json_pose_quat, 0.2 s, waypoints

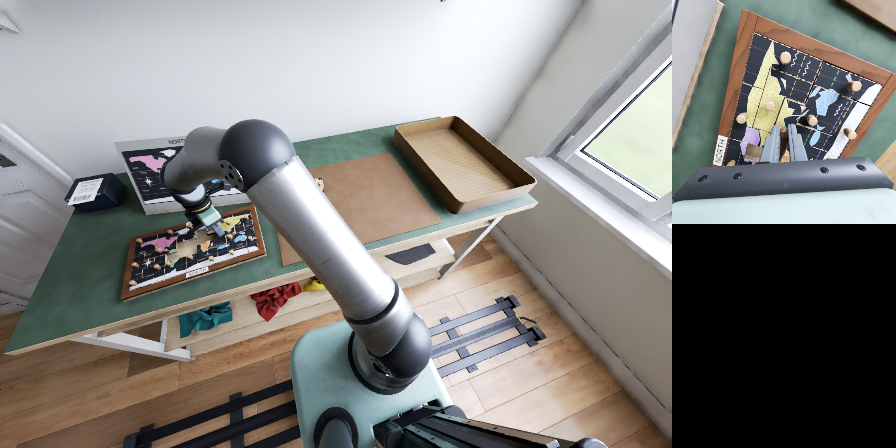R 509 367 39, 0 0 -100, -87 -49 0, 11. Base. Camera 3 128 631, 57 -18 -80, -30 -95 0
{"arm": {"position": [0.509, 0.367, 0.039], "rotation": [0.000, -0.862, 0.506, 0.000], "gripper": 0.011}, "base": [0.000, 0.000, 0.000]}

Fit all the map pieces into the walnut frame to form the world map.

{"arm": {"position": [0.509, 0.366, 0.035], "gripper": 0.000}}
